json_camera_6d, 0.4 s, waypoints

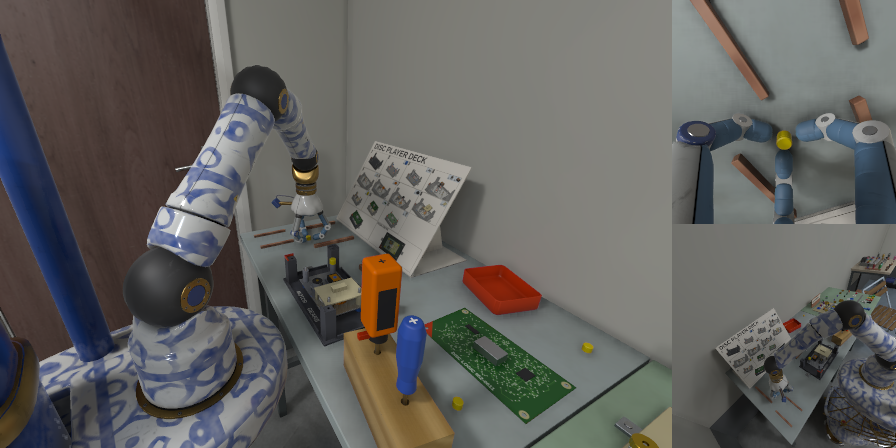R -84 46 975, 0 91 41, 56 -34 76, 27, tips 0 -21 132, 19 10 133, -19 11 133. Base. Camera 437, 0 -92 -40
{"arm": {"position": [-0.084, 0.046, 0.975], "rotation": [-0.829, -0.227, 0.511, 0.559, -0.339, 0.756], "gripper": 0.027, "thumb": [0.000, -0.021, 0.132], "index": [0.019, 0.010, 0.133], "middle": [-0.019, 0.011, 0.133]}, "base": [0.000, 0.000, 0.000]}

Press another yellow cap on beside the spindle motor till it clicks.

{"arm": {"position": [-0.084, 0.046, 0.976], "rotation": [-0.829, -0.228, 0.511, 0.560, -0.340, 0.756], "gripper": 0.016, "thumb": [0.000, -0.015, 0.132], "index": [0.014, 0.008, 0.133], "middle": [-0.014, 0.008, 0.133]}, "base": [0.000, 0.000, 0.000]}
